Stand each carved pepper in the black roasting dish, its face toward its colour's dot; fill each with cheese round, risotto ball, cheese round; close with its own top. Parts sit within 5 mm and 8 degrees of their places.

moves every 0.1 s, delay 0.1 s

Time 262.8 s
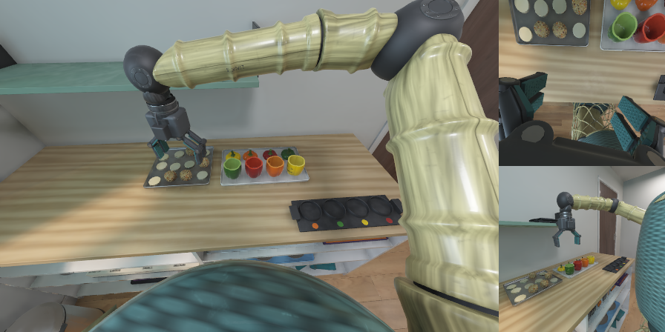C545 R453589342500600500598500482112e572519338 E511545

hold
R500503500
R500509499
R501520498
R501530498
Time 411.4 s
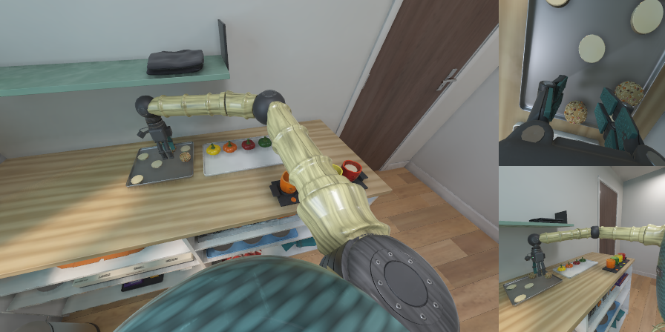C545 R399640407501600499476501597060e516574386 E471545

R445503512e439507476
R451502512e442506475
R459505510502501500500e448508473
R465503509e453507473
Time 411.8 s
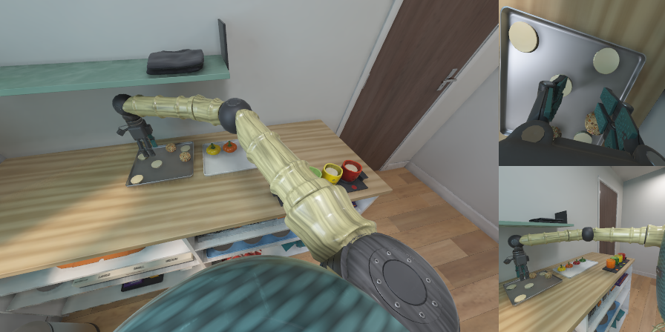C545 R375641412501600498476502597060e489577376 E471545

R472504507
R478501507
R486502505
R492501504
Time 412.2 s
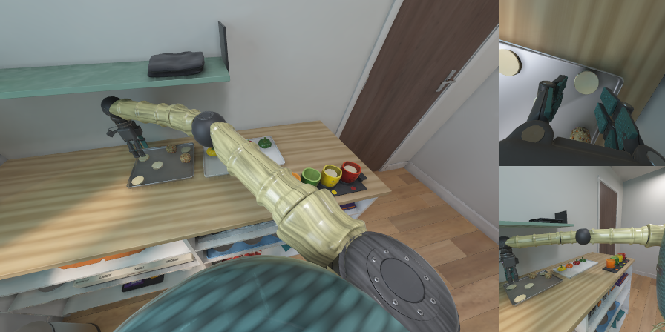C545 R361644414501600499477501597060e470581364 E471545

R497501503
hold
hold
hold
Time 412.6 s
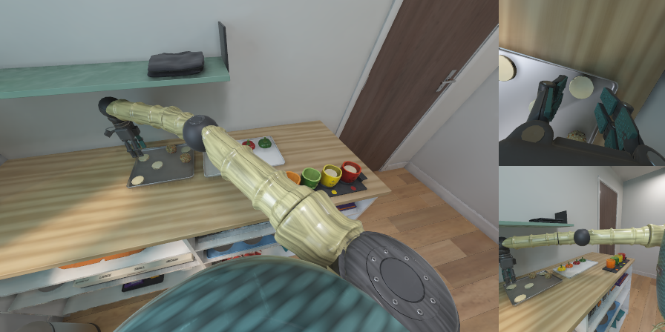C545 R359644415500600500477500597060e465581360 E471545

hold
hold
R501500501
hold
hold
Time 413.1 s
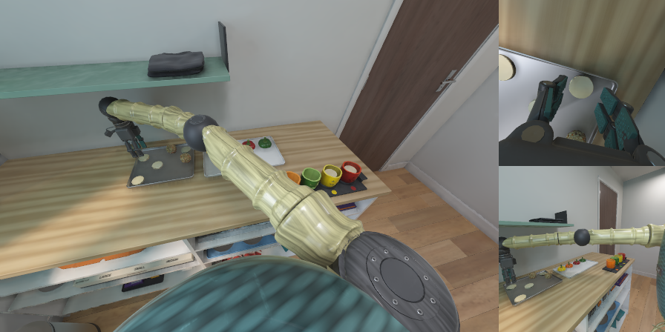C545 R359644415500600500477500597060e466581360 E471545

hold
R501505499
R501512499
R501519500
R500522500
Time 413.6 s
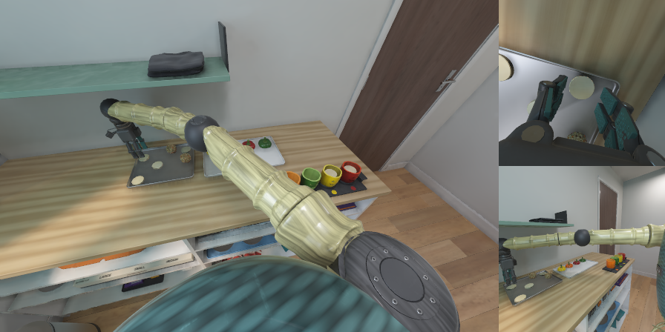C545 R359647415500600500477500597060e466582361 E471545

R500518499
R500511499
R501505500
hold
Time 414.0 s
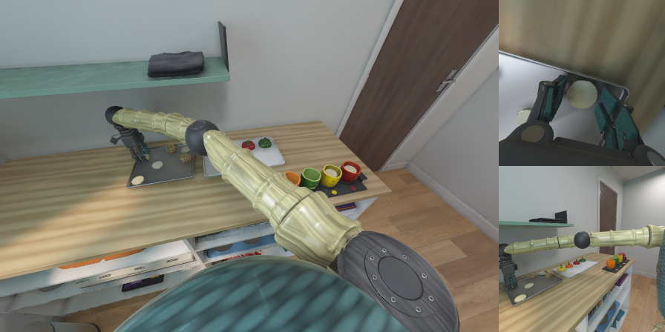C545 R360654415500600500477500597060e466586360 E471545

hold
R500499500500500500484
hold
hold
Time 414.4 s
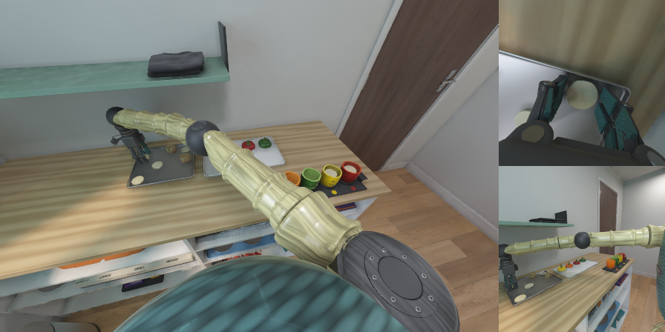C545 R360655415500600500477500597058e466586361 E471545

hold
hold
R499500499500500500493
R499500499500500500504
R500500500
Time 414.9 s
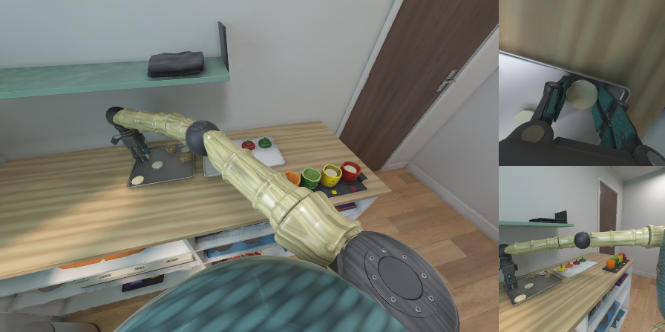C545 R360655415500600500477500597050e466586360 E471545

hold
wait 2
R500493500
R501486499
R505478499e511489509
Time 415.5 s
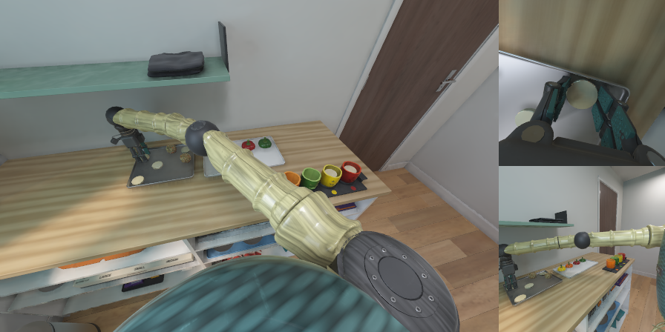C545 R360654415500600500477500597050e466585360 E471545

R511475499e520487516
R526478498e540488529
R541484496
R553490495
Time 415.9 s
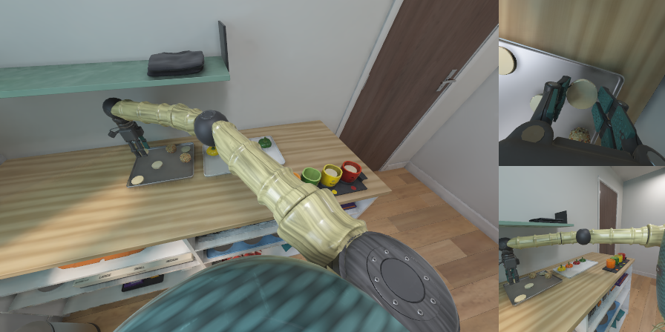C545 R366644415501600501477499597050e476580368 E471545

R560492494498501500500e573491534
R564494493e574494529
R565497492e571497523
R565498493e567497518
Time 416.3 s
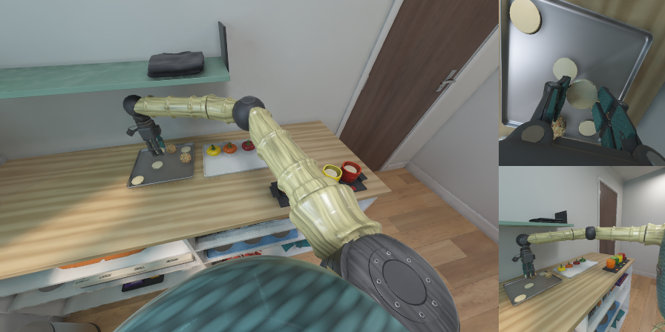C545 R390640412499600501478499598050e507575384 E471545

R564500493499501499500e565497513
R565500493e566495509
R565500492e566497505
R565498493e563498502
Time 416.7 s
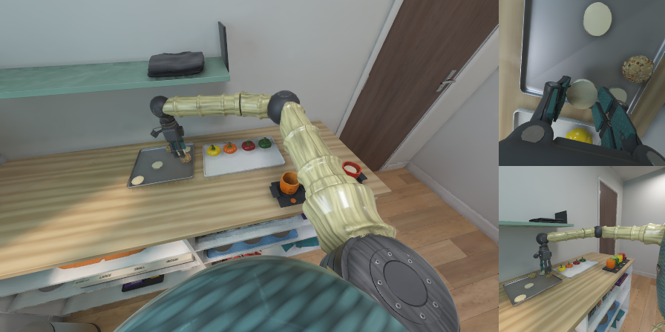C545 R418640409500600501479499598050e537574390 E471545

R564500493498501499500e564499498
R564500494e563500495
R564500493e561502492
R564500493e563499488
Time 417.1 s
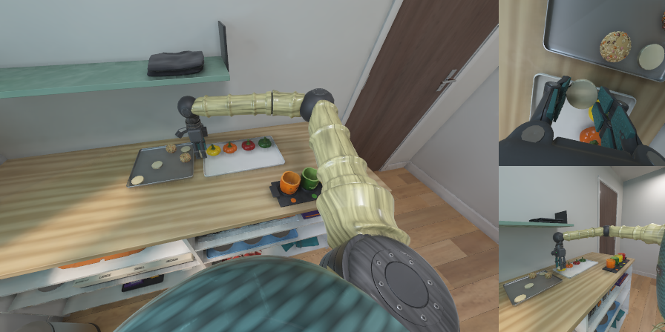C545 R446639406499600500480500598050e565573390 E471545

R564500493499501499500e561501485
R565499493e563502481
R565500493e560502478
R564499493500501499500e558502475
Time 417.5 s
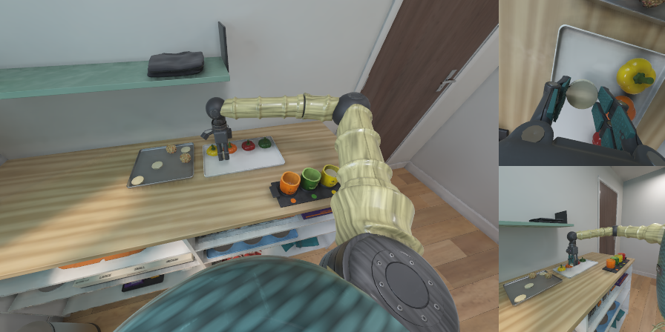C545 R474639403499600500481500598050e593574383 E471545

R563497492e559502471
R563493490e556503468
R563490489499501499500
R562488487
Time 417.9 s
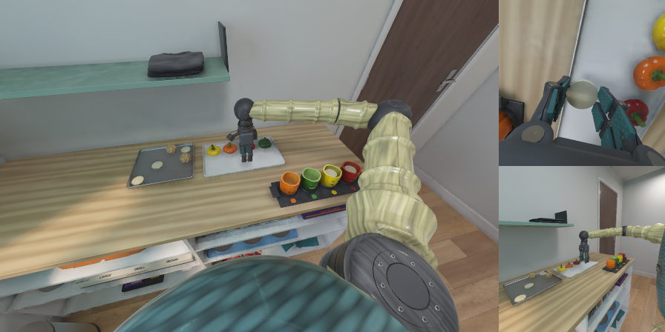C545 R502638400500600501482499598050e619575370 E471545

R561488483
R560487480
R559487477499501500500
R556488475
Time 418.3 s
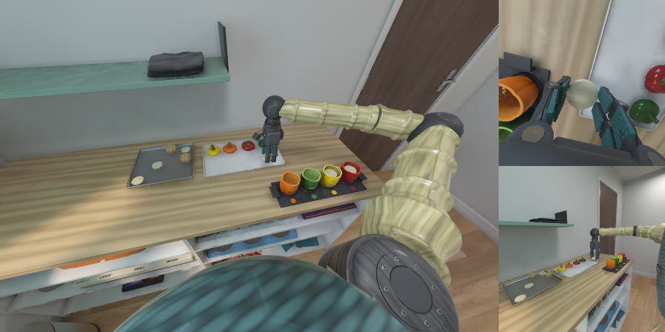C545 R529633393500600501482499598050e642576352 E471545

R551491474
R546494474
R542497475499501499500
R537498476
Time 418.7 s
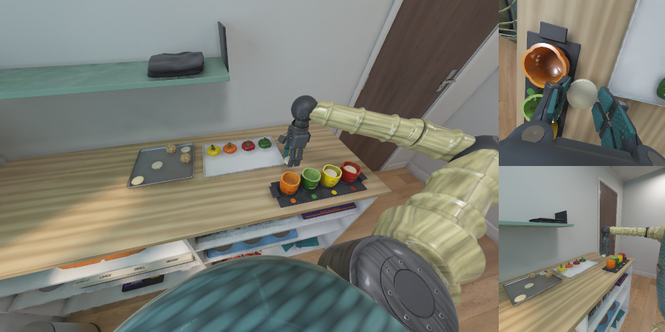C545 R551629382499600500483499599050e660581330 E471545

R532500478
R526502481e516505466
R522503483
R516507488
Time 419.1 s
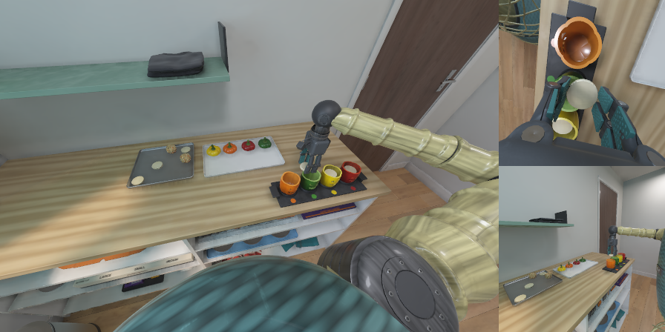C545 R566629372499600500484500599050e669585312 E471545

R510511493
R505511496
R501508498
R500504499
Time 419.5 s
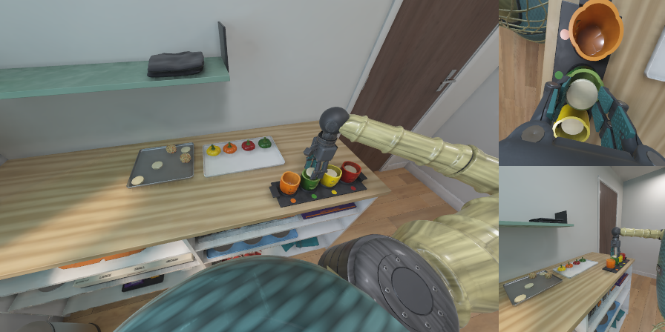C545 R571633369500600500484500599050e672586304 E471545

hold
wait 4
R499499499
hold
hold
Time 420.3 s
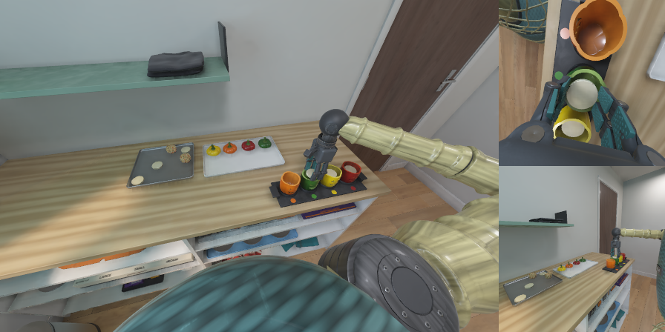C545 R571634368500600500484500599050e672586304 E471545

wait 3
R498499501
hold
hold
R499500500500500500514
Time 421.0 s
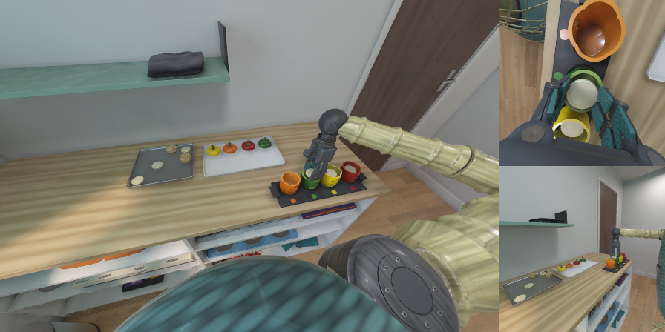C545 R571634369500600500484500599050e672586305 E471545

hold
hold
hold
hold
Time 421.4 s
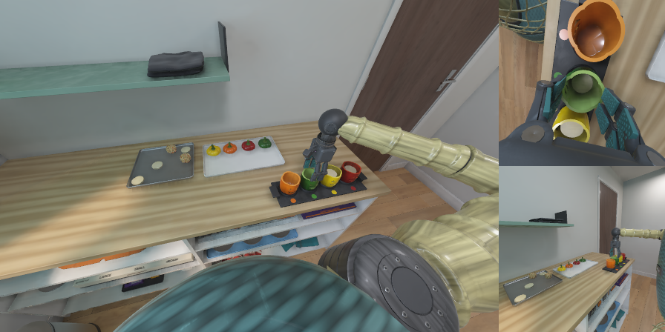C545 R570634369500600500484500599064e672586305 E471545

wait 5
R497494500
R493489502
R482489506
R470492509
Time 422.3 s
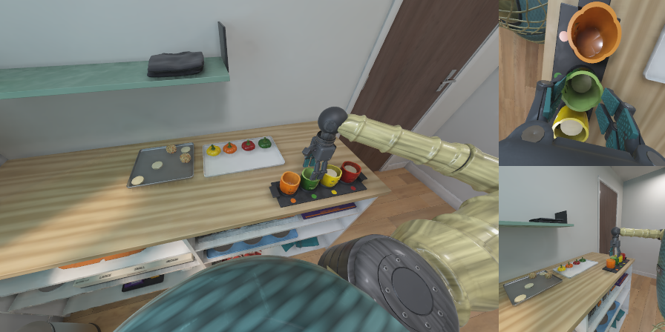C545 R569631369500600500484500599064e671586307 E471545

R458496514
R448498518501500500504
R442499519
R441500519
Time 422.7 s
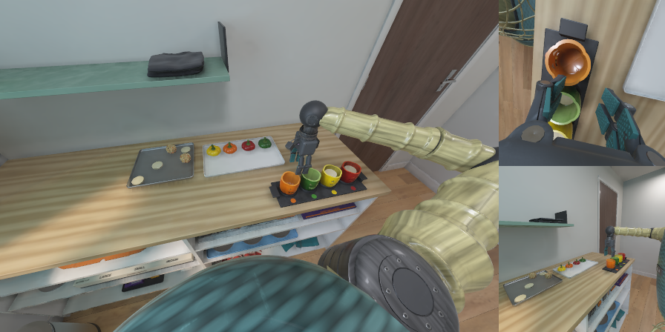C545 R552629375500600500484500599067e661581327 E471545

R441502519500500500500
R441505519
R441508519e451494549
R443511519
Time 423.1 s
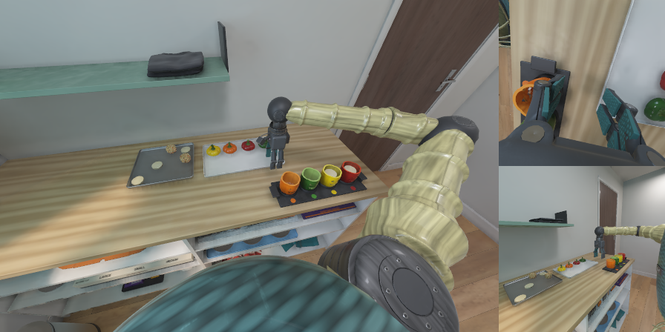C545 R526631383501600499484501599068e642575352 E471545

R443514519
R443514519
R442513519e446501534
R442511520e447502530
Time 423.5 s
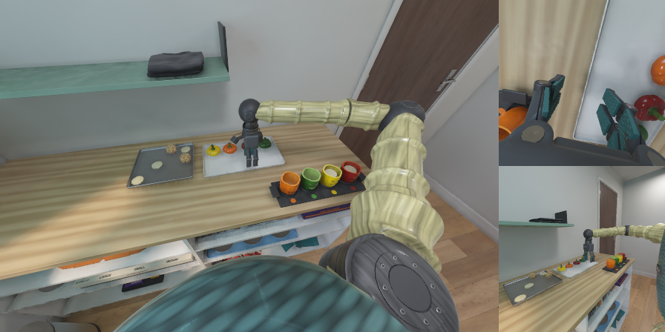C545 R501636392501600499484501599068e619573370 E471545

R441508520e445499527
R441504520e443500524
R441501520e442501521
R442501520e444499517
